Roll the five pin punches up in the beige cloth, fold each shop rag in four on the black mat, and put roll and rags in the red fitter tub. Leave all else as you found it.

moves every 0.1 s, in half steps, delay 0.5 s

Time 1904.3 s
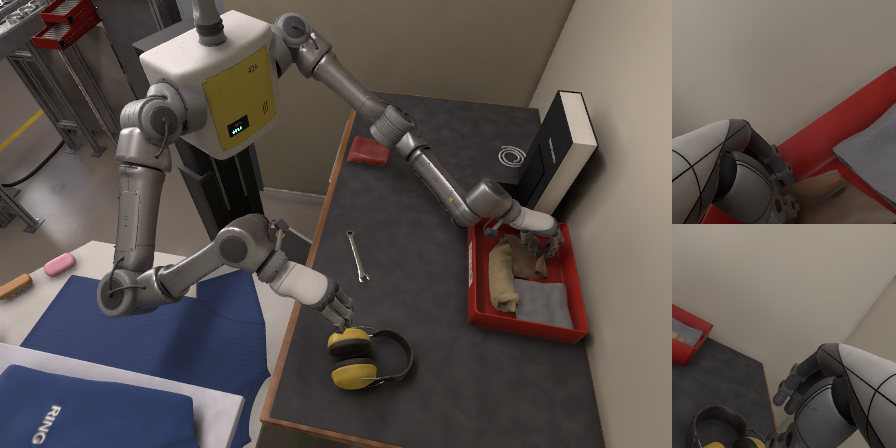C551 R499673333539591482577458452028t515528635i525572636m507572636r489574631e385686355 L637712395541590482413544524010t516463634i525436635m507436635r489436632e540674480

L503486503499500498500i500499500m500499500
L504486505t499506500i500494500m500494500r500494500
L504486505499500498500
L503482503i500496500
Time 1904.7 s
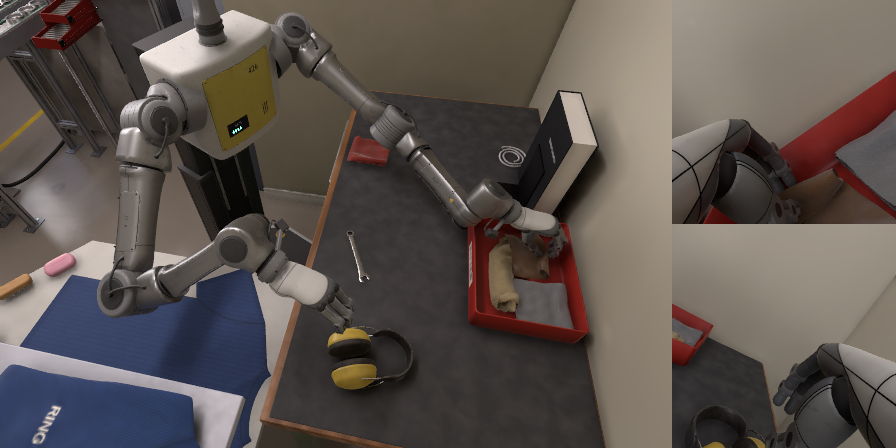C551 R499673333539591482577458451028t515528635i525572636m507572636r489574631e385686355 L638711394542589482414546523017t516466634i525432635m507432635r489432631e540673479

L502478504
L500476504t500501500
L500478504
L500476504
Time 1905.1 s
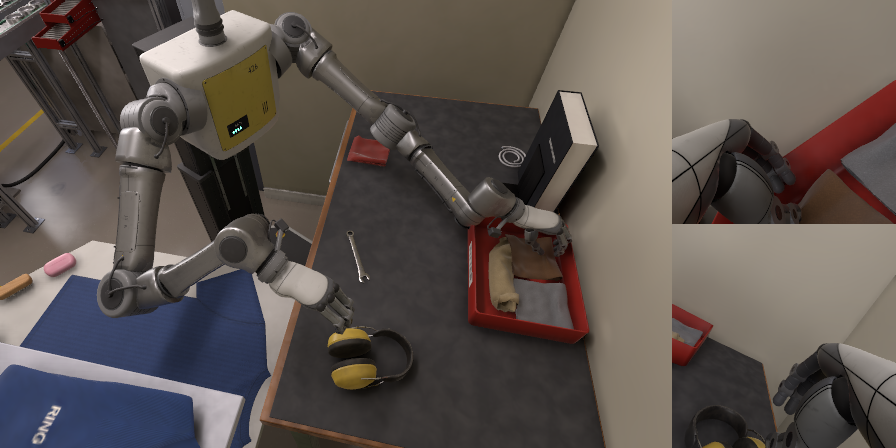C551 R499673333539591482577458451028t515528635i525572636m507572636r489574631e385686355 L640709394543588482415547523024t515470634i525429635m507429635r489428631e540672478

L495474504
L495476504501500502500
L496476506
L495474504
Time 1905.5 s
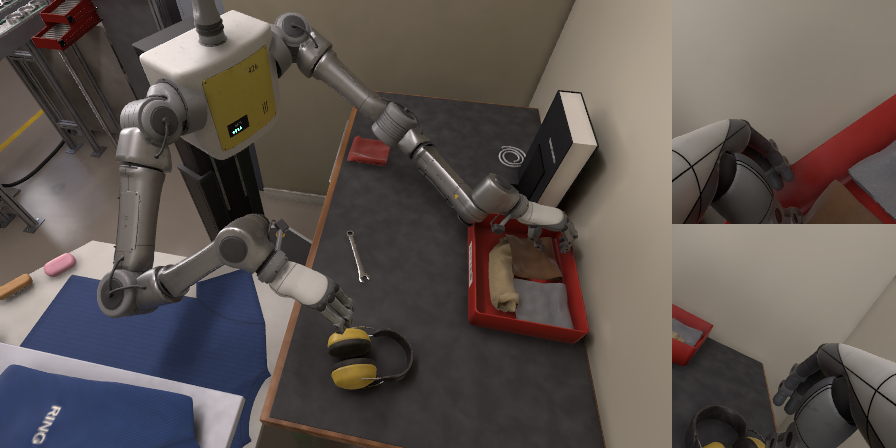C551 R499673333539591482577458452028t515528635i525572636m507572636r489574631e385686355 L640704394544588482415547523027t515471634i525427635m507428635r489427632e541670479

L494476505
L495476504
L495478504501500502500
hold
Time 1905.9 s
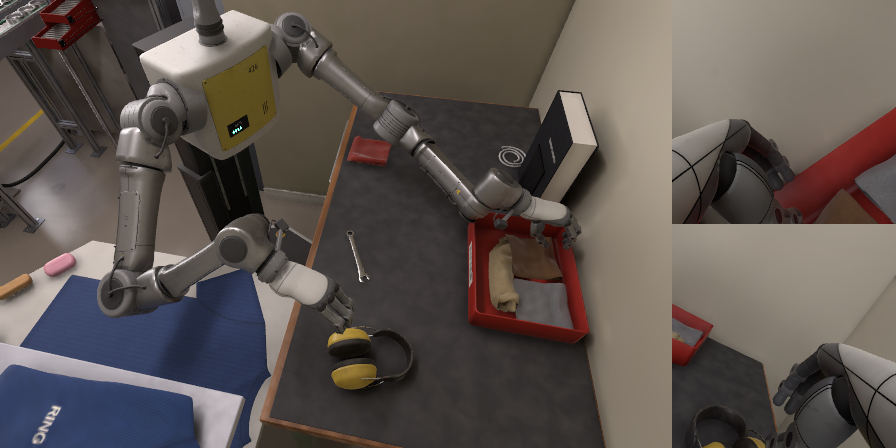C551 R499673333539591482577458451028t515528635i525572636m507572636r489574631e385686355 L640699394543589482414546523027t515471634i525427635m507428635r489427632e542669480

L498494505
hold
hold
L494494505
